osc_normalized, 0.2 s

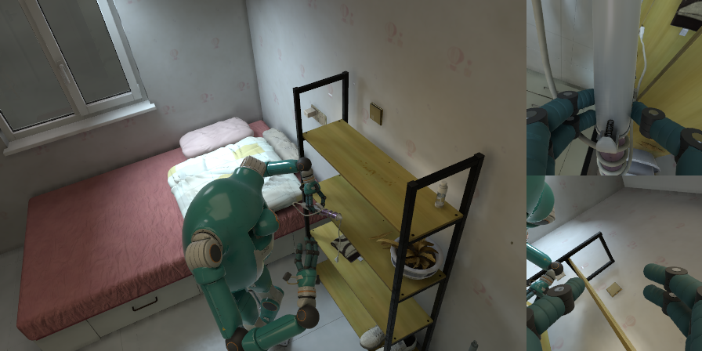R 344 -110 1193, -29 87 40, 57 -18 81, 56, tips 0 -37 145, 12 36 146, -12 36 146. L 252 374 872, 38 -37 -85, 48 86 -16, 27, tips 0 22 145, 12 -22 146, -12 -22 147. Camera 654 -923 2219, -36 69 -63, 92 36 -13

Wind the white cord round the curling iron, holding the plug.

[0.000, 0.000, 0.000, 0.000, 0.000, 0.000, 0.11, 0.000, 0.000, 0.000, 0.000, 0.000, 0.000, 0.000, 0.000, 0.000, 0.003, 0.001, 0.000, 0.000, 0.000, 0.000, 0.81, 0.000, 0.000, 0.000, 0.000, 0.000, 0.000, 0.000, 0.000, 0.000]
